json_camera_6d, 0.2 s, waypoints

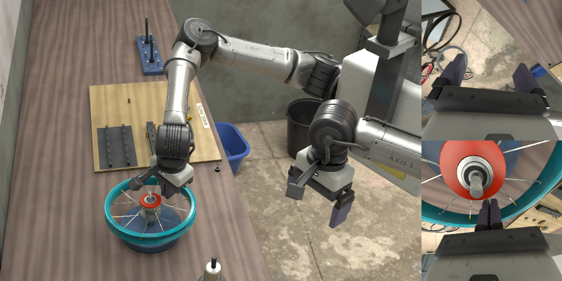R -100 121 1331, -10 68 73, -76 -52 39, 2. L 198 116 1018, -5 80 60, -64 -48 60, 94. Base. Camera 1830, 5 -80 -60
{"right": {"position": [-0.100, 0.121, 1.331], "rotation": [-0.647, 0.511, -0.566, -0.756, -0.524, 0.392], "gripper": 0.002}, "left": {"position": [0.198, 0.116, 1.018], "rotation": [-0.765, 0.355, -0.537, -0.642, -0.481, 0.597], "gripper": 0.094}, "base": [0.000, 0.000, 0.000]}

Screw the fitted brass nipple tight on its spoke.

{"right": {"position": [-0.100, 0.121, 1.332], "rotation": [-0.505, 0.560, -0.657, -0.805, -0.031, 0.593], "gripper": 0.000}, "left": {"position": [0.198, 0.116, 1.017], "rotation": [-0.765, 0.355, -0.537, -0.642, -0.480, 0.598], "gripper": 0.094}, "base": [0.000, 0.000, 0.000]}
